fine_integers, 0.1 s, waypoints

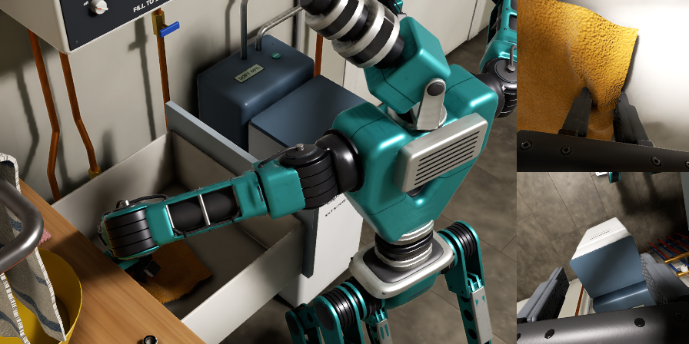R 380 -195 1018, 0 0 -100, 0 100 0, 94. L 352 460 647, 1 -4 -100, -9 99 -4, 31. Camera -669 788 2041, 59 -38 -71, -54 -84 0
37966,-19531,101824,4,31410,10,9400,35227,45989,64709,-1474,31296,-608,3069

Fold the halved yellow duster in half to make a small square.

38025,-19515,101802,5,31413,2,9400,35241,46019,64437,-1536,31312,-542,2484
